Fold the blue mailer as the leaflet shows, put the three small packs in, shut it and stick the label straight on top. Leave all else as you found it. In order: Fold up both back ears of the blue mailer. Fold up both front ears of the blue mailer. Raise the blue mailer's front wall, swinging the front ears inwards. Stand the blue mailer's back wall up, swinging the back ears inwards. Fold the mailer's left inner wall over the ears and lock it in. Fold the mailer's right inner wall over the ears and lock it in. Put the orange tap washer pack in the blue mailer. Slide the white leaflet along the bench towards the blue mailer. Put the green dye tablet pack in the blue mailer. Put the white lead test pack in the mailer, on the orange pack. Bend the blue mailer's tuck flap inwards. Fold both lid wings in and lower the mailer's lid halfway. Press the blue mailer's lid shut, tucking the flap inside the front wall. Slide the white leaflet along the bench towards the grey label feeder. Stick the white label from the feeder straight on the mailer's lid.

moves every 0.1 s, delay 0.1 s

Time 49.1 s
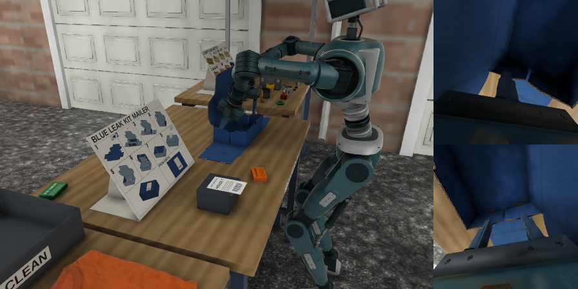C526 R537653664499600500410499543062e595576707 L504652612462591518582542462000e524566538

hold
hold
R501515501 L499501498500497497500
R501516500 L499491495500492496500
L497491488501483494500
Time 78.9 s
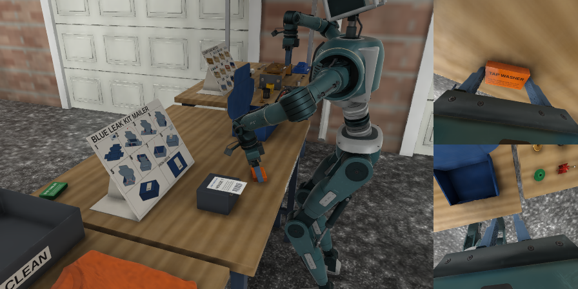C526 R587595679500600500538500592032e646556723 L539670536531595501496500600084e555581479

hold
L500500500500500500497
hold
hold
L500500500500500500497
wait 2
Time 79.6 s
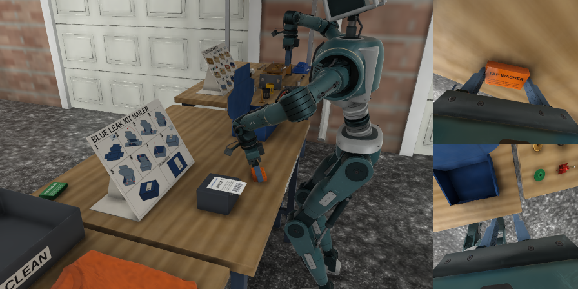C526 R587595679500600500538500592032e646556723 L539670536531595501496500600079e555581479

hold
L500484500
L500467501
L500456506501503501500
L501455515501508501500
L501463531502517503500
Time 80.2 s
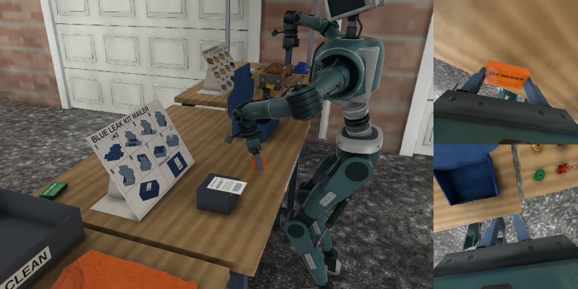C526 R588595679500600500538500592032e646556723 L539656538530595501499499600079e559579477

L502476546503524504500e465493525
L502484553503528505500e456492536
L502486554503529505500e456492543
L502487554503530504500e459492547
L502486554503530503500
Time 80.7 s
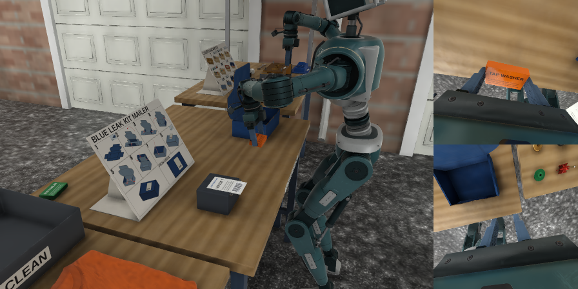C526 R587595679500600500538500592032e646556723 L540644562521598494545496589079e542575491

L502487554502530503500
L502488554501529503500
L503492554501529503500
L502496553500529503500e484493563
L502501554499530502500
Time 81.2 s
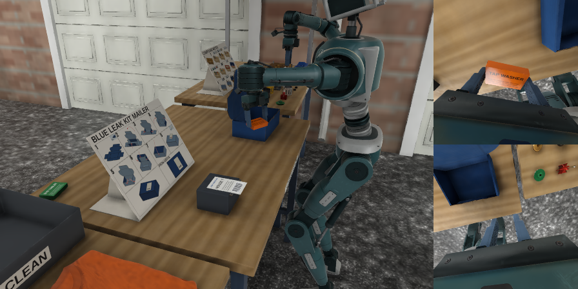C526 R587595679500600500538500592032e646556723 L542639591510599487585498552079e526572522

L502503554499530502500
L503505553498529501500
L502505553498529501500
L502506554497529501500
L502506554496530501500e517503561
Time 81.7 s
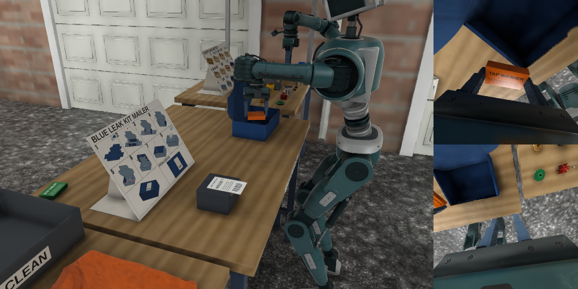C526 R587595679500600500538500592032e646556723 L543641620499598480600501499079e525572556

L502506553496530500500e521503556
L501505548496527500500e524504551
L501503530498517500500
L500501511
hold
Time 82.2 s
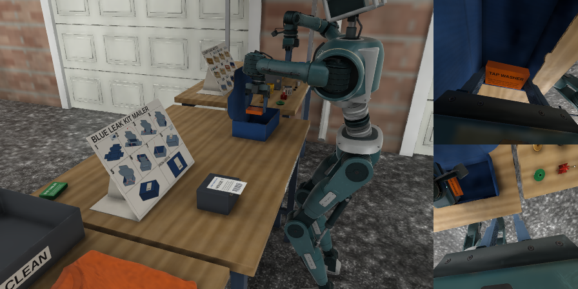C526 R588595680500600500538500592032e646557723 L544643643490597476591499458079e535574583

hold
hold
hold
L499518499
L498536498
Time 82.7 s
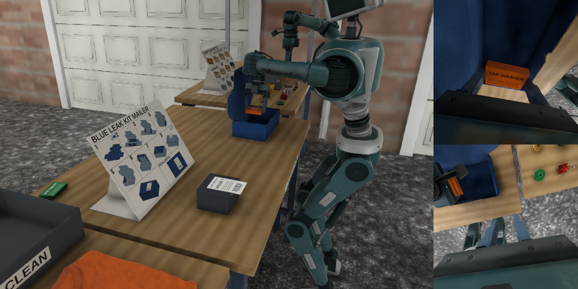C526 R587595679500600500538500592032e646557723 L544644642489597477591500458079e535574583

L499545498
L499544500
L500539500e506519506
L500532500500500501500
L500518500
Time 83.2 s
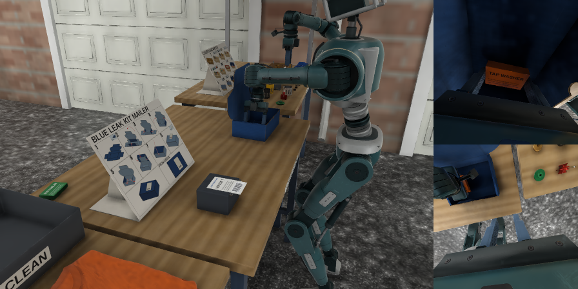C526 R587595679500600500538500592032e646556723 L544666642489597476591500458079e537586585

hold
hold
hold
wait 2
L500500500500500500513
hold
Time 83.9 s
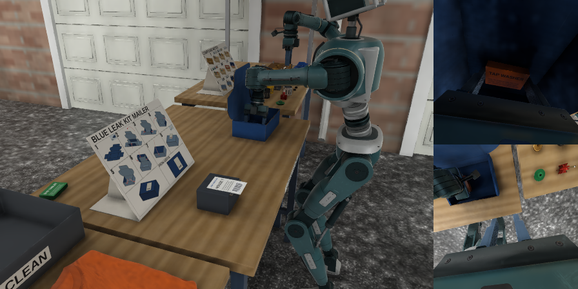C526 R587595679500600500538500592032e646556723 L544669642489597476591500458079e538589586

hold
hold
L500487500
L500464500
L500446500
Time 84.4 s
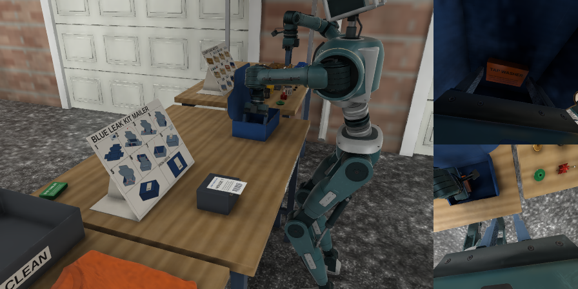C526 R587595679500600500538500592032e646556723 L544665642489597477591500458092e538588586

L500442500e493466494
L499447491
L498456475
L498462464
L497464461
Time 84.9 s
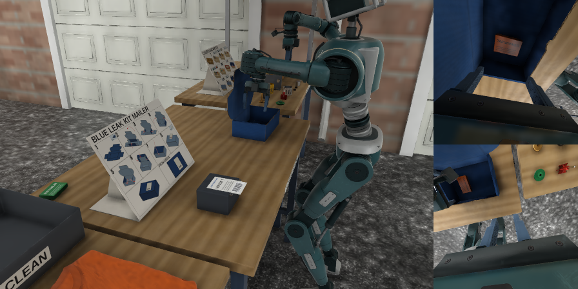C526 R587595679500600500538500592032e646557723 L543638635488597477591501458092e532572578

L497464461e489476462
L498464461e492476461
L498463460
L497464461
L497464461e501475459
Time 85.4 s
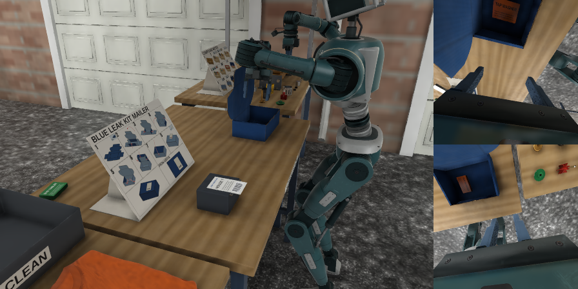C526 R587595679500600500538500592032e646556723 L541618614488597477591501458092e526559557

L497464461e506469459
L498471469e507477468
L499487485
hold
hold
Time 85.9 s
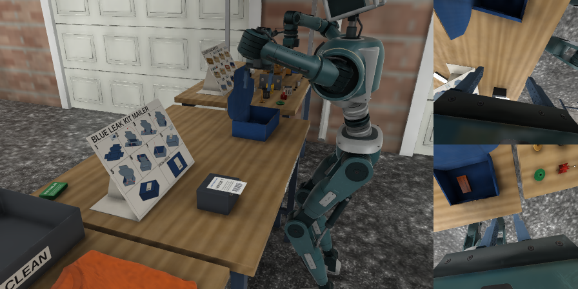C526 R588595679500600500538500592032e646556723 L540604600489597477591501458092e528549540

hold
hold
B500503500
B500507500
B500510500
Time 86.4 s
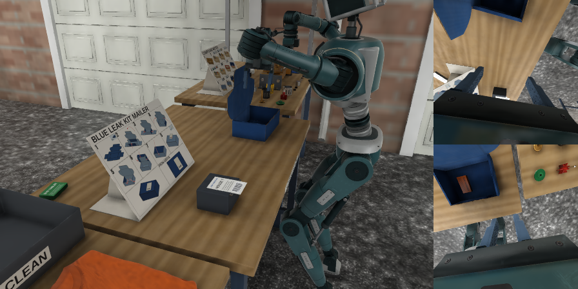C526 R587595679500600500538500592032e646556722 L540604599489596476591500458092e528549540

B500513500
B500516500
B500520501
B500523501
B501525501
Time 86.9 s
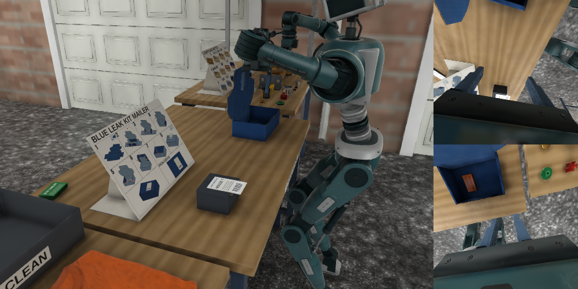C526 R584595671500600500538500592032e643556715 L537604591489597476591500458092e525549533

B501527500
B500530500
B500532501
B501534501
B501535501
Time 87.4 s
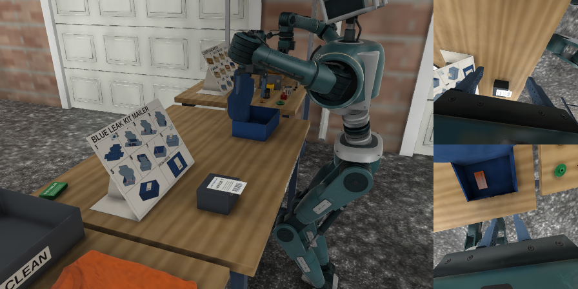C526 R577595656500600500538500593032e637556701 L530604576489597476591500459092e519549518

B501537500
B500538501
B500539501
B500539501
B501540500
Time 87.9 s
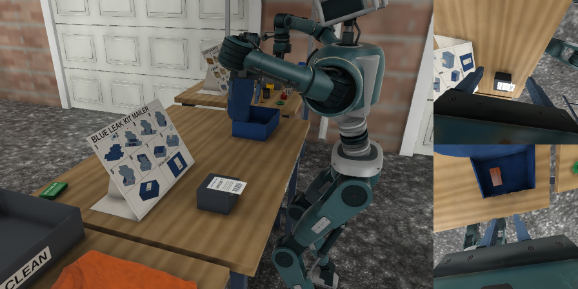C526 R569595637500600500538500593032e628556683 L522604557489597476591500459092e511549500

B501540501
B501539501
B501538501
B501537500
B500537500
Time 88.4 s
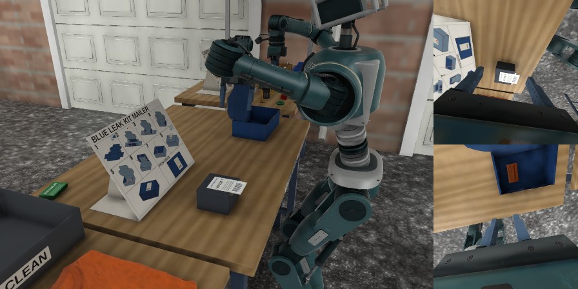C526 R560595618500600500537500593032e620556664 L514604538489597476591500459092e503549480

B500534501
B500533501
B501531501
B501529500
R500500500 B501526500
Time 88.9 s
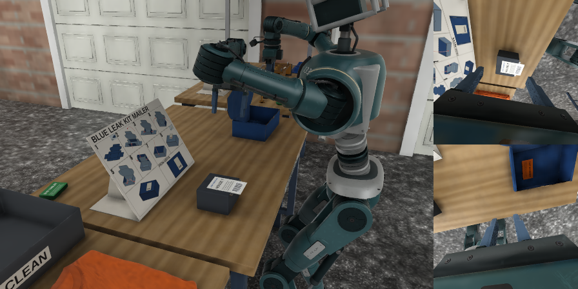C526 R553595601500600500537500593032e612556646 L507604521489597476591500459092e496549463

B500523501
B500521501
B500518500
B500515500
B500511500
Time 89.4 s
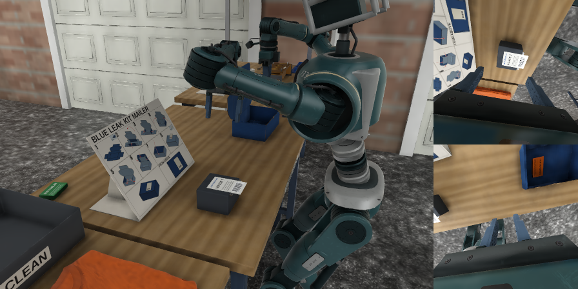C526 R549595590500600500537500593032e607556635 L502605510489597476591500459092e491549451

B500508500
B500505500
hold
hold
hold
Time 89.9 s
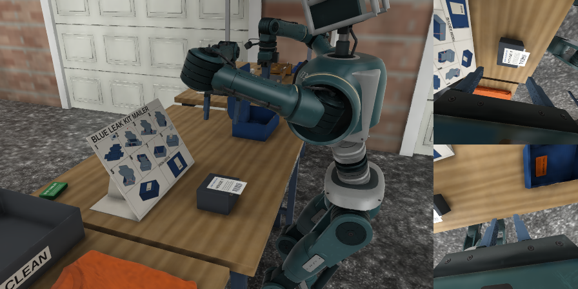C526 R547595587500600500537500593032e606556631 L501604507489597476591500459092e490549447

L481506490504501506503
L461513479508501512505
L452516474510501515500
L453515475509501515500
L454514476509502515500
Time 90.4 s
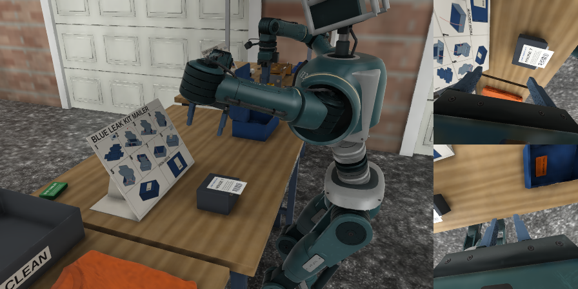C526 R547595587500600500537500593032e606556632 L485610499473595488589520459097e490553434

L454514476510502516504e513515456
L454514475510501515500
L454513475510501515503
L454513476509502515500
L455513476509502515500
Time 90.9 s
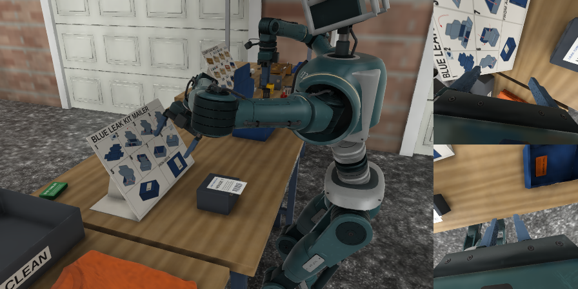C526 R547595588500600500537500593032e606556632 L461617487448585506578550463104e497562411

L454513475510502515500
L455513475511502514504
L454512475511502514500
L454512476511502515500
L455512476511502515500
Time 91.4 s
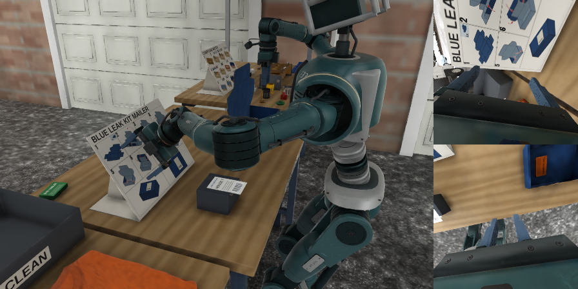C526 R547595588500600500537500593032e606556632 L436624474428566523560575473108e507573396

L459511477510502513500
L474506485507501508500
L490502495
hold
L500500501500500500500
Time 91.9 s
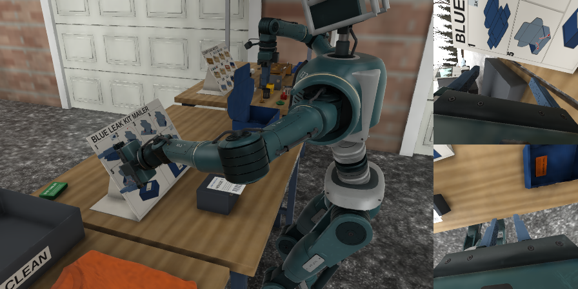C526 R547595588500600500537500593032e606556632 L422628466420551532547586482108e511578392

L498501501
L488508504e489499510
L476516508
L470520510
L473520510
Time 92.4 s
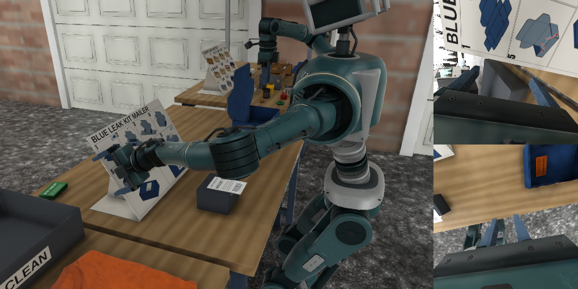C526 R548595588500600500537500593032e606556632 L417631468420551532547586481108e506578397

L484512513500499500500
L495506515
L502502516
L505501517
L508500522
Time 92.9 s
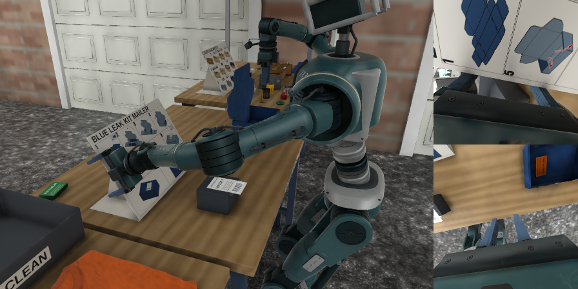C526 R547595588500600500537500593032e606556632 L410638476420551531547586482108e499582405

L511500528
L513500534e491501514
L514500537e489501518
L514500537e488501521
L515500538e489504522
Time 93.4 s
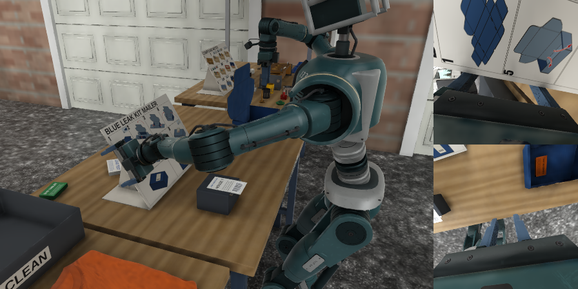C526 R547595588500600500537500593032e606556632 L416638492420551531547586482108e495583412

L514500537e489505524
L514500537
L514500537
L515500538
L514500538
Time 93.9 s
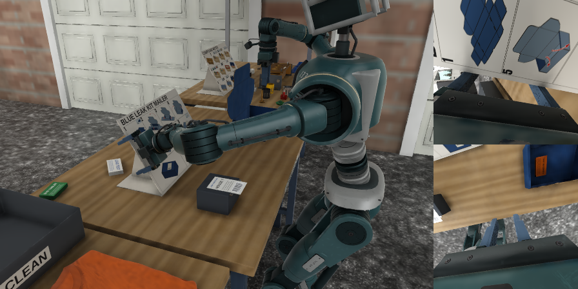C526 R547595588500600500537500593032e606556632 L424638512420551531547586482108e490585425

L514500537e493503529
L514500537e494502530
L514500536e495501531
L514500535
L513500533
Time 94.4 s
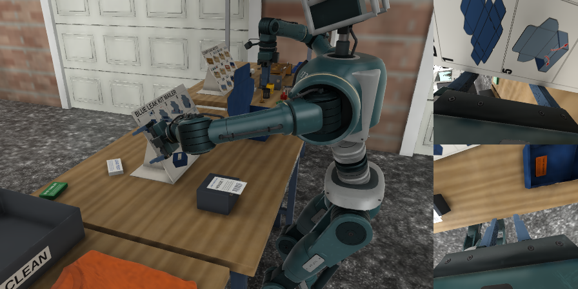C526 R547595588500600500537500593032e606556632 L432638531420551531547586482108e486587442

L511500529
L508500523
L505500514
hold
hold
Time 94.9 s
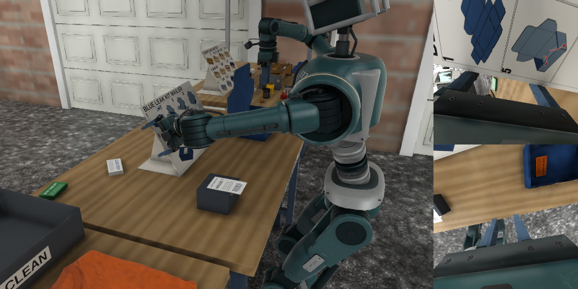C526 R547595588500600500537500593032e606556632 L437638543420551531547586482108e486589454

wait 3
L499500499
hold
L499500499
hold
hold
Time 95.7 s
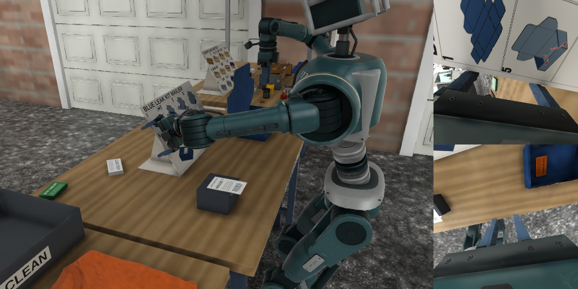C526 R547595588500600500537500593032e606556632 L436638543420551531547586482108e486589454

L505494486
L512487472
L524480470e500487466
L532474476e501485474
L524462487e500480483
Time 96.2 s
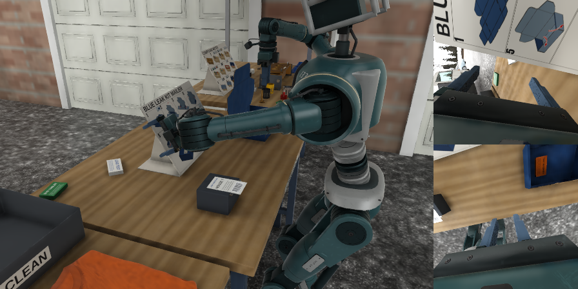C526 R547595587500600500537500593032e606556632 L441633534420551531547586482108e486586444

L509450496e499473491
Re500501500 L501445500e500471496
L500444501e501470498
L501446500
L500444501
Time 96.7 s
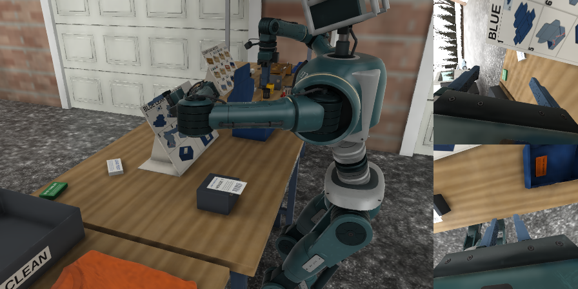C526 R547595588500600500537500593032e606557632 L447607530420551531547586482108e486573439

L500444500
L501450500
L500468500
hold
L499500500
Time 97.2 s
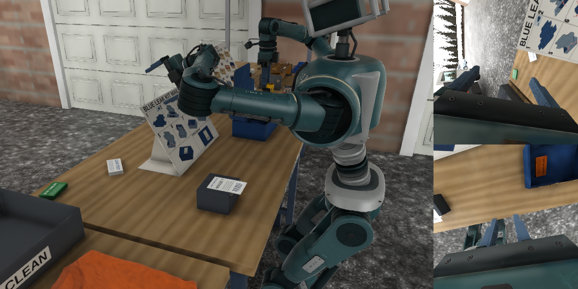C526 R548595588500600500537500593032e606557631 L448581530420551531547586481108e487561439

hold
L500500500
hold
hold
L500500501
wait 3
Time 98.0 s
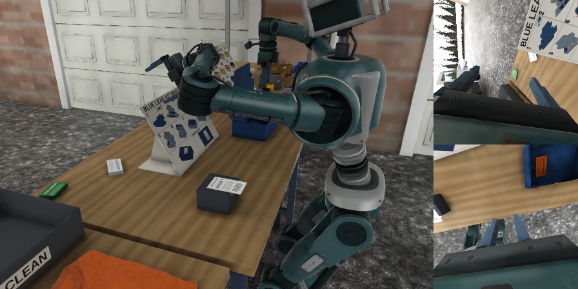C526 R547595588500600500537500593032e606557631 L448581530420551531547586482108e487561439

B499500496
B496501485
B492503470
B488504455
B485504443
B483505434
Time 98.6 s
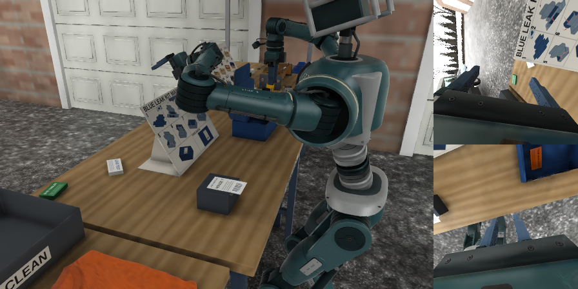C526 R557595589500600500544500590032e619557628 L453581540422551537546586478108e485561446

B481506429
B481506428
B482506431
B484505438
B487504450
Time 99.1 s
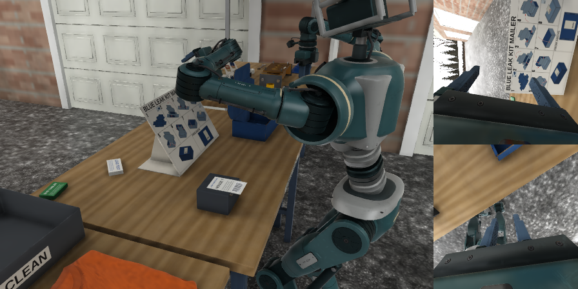C526 R589595589500600500566500575032e659557611 L476581568434551556538586467108e483561469

B490503462
B494502478
B498501491
B500501489
B500503475
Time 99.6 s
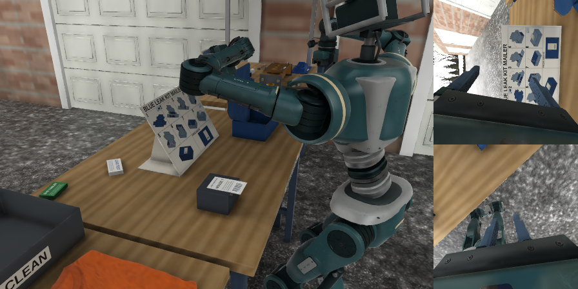C526 R604595586500600500575500567032e675557599 L489581579442551563534586463108e484561480

B499506458
B498508445
B498509436
B498510430
B498510429
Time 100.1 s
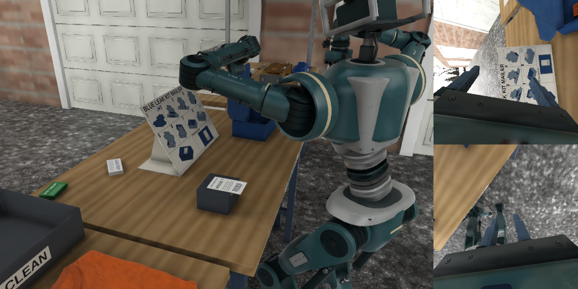C526 R616595583500600500583500556032e691557584 L501581592451551571529586458108e482561497

B498509432
B498509437
B498507448
B499505460
B500503475
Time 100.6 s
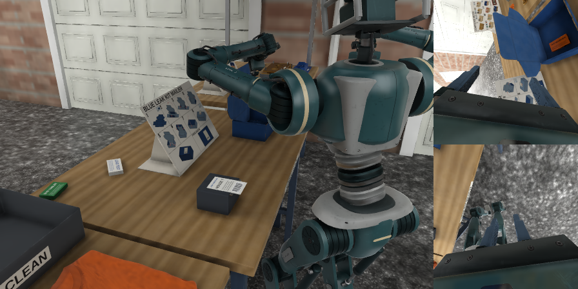C526 R638595573500600500595500532032e709557557 L530581612471551581517586452108e486561523

hold
hold
hold
hold
hold
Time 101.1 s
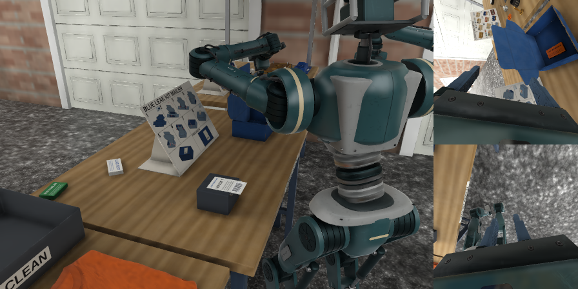C526 R641595572500600500596500528032e712557553 L535581615475551582515586451108e487561528

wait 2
R500504500e500504500 L500504500e500504500
R500510500e500510500 L500510500e500510500
R500516500e500516500 L500516500e500516500
R500521500e500520500 L500521500e500520500
R500526500e501523500 L500526500e500524500
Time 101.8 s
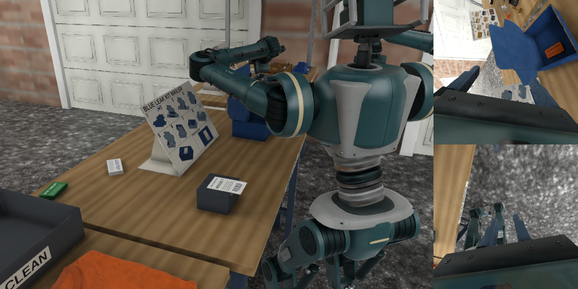C526 R641599571500600500596500528032e712561553 L535585615475551582514586451108e487565528

R500526500e501523500 L500526500e500524500
R500522500e500522500 L500522500e500521500
R500520500e500521500 L500520500e500521500
R500520500e500521500 L500520500e500521500
R500520500e500521500 L500521500e500521500
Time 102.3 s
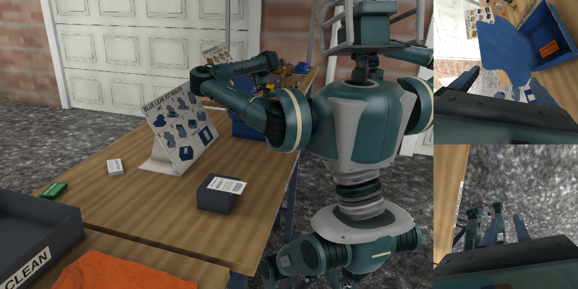C526 R641612571500600500596500528032e712573552 L535598615475551583514586451108e487577528

R500521500e500521500 L500521500e500521500
R500521500e500520500 L500521500e500521500
R500520500e500520500 L500520500e500520500
R500519500e500520500 L500520500e500520500
R500520500e500520500 L500520500e500520500
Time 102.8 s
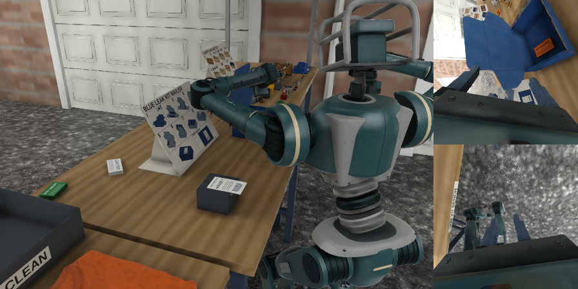C526 R641623571500600500596500528032e712585552 L535609615475551582514586451108e487589528

R500520500e500520500 L500520500e500520500
R500519500e500520500 L500519500e500519500
R500516500e499518500 L500516500e500518500
R500511500e499515500 L500511500e501514500
R500505500 L500504500
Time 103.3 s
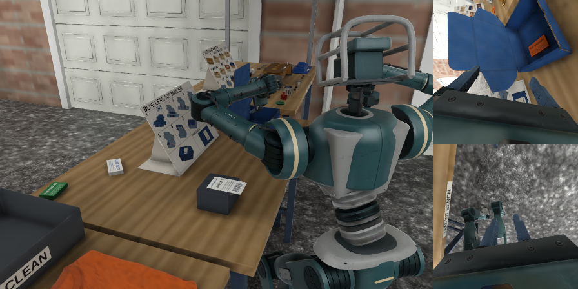C526 R641634571500600500596500528032e712595552 L535620615475551582515586451108e487599528

R500501500
L500500500
hold
hold
L484502482497499504500
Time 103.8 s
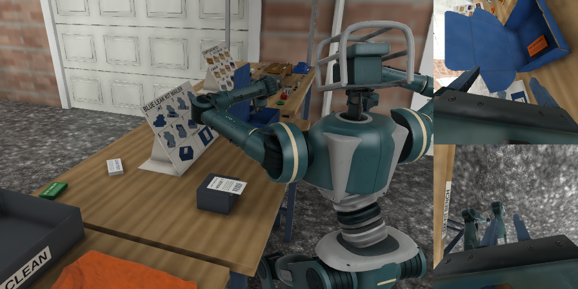C526 R641635572500600500596500528032e712597553 L535621615475551582515586451108e487601528

L467504465495498507500
L460505457494498508500
L461506458494498508500
L461506458493498509500
L460505457493497509500e480501458
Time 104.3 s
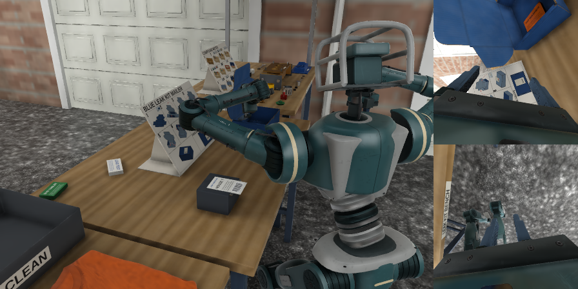C526 R641635572500600500596500528032e712597552 L519623599467554578506583445108e476601514

L460505458493497509500e482502456
L461505458493497509500
L461505458494498509500
L460504457494498509500
L461504458493497508500
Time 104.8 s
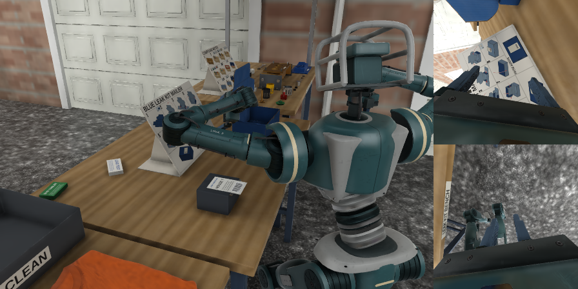C526 R641635572500600500596500528032e712597552 L498625576454556570495577436108e467605489

L461504458493497508500
L460505457493497508500
L460505457493497508500
L461505458492497507500
L461504458492498507500
